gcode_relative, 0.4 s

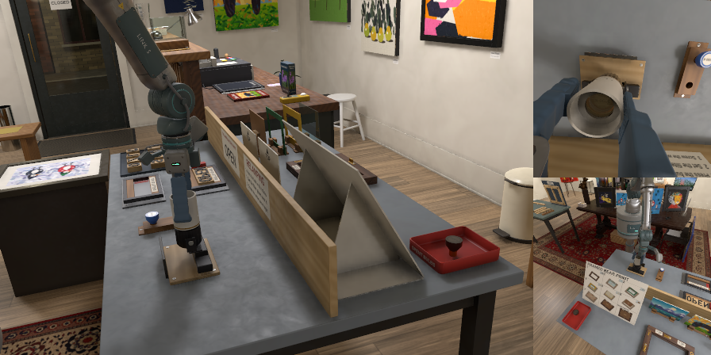R 596 -18 127, -1 1 -100, 70 71 0, 64. Base. Camera -1 -817 559, 69 63 -36, 65 -76 -7

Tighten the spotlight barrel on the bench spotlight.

G91 G1 X6.6 Y-21.7 Z-0.3 A0.1 B0.3 C-47.0 S45.2
